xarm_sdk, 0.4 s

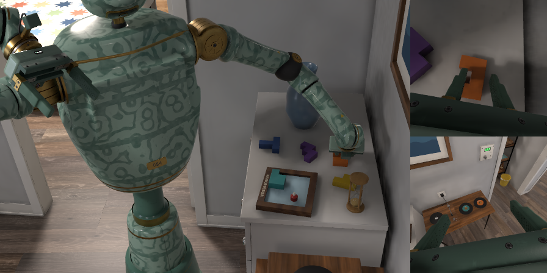R 378 -221 665, 77 34 -54, 52 -82 24, 110. L 163 682 38, -47 41 -78, 65 76 1, 41. Base. Camera 1218 -349 1118, -75 35 -57, 47 88 -7
right.set_servo_cartesian([378.4, -220.9, 665.0, 155.9, -54.1, 52.5])
right.set_gripper_position(850)
left.set_servo_cartesian([163.3, 682.1, 37.7, 179.5, -38.6, 139.6])
left.set_gripper_position(318)
base.move(0.0, 0.0, 0.0)

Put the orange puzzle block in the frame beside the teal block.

right.set_servo_cartesian([378.2, -221.0, 665.0, 155.9, -54.1, 52.5])
left.set_servo_cartesian([161.8, 683.2, 25.5, 179.4, -38.6, 139.6])
base.move(0.2, -0.1, 0.0)
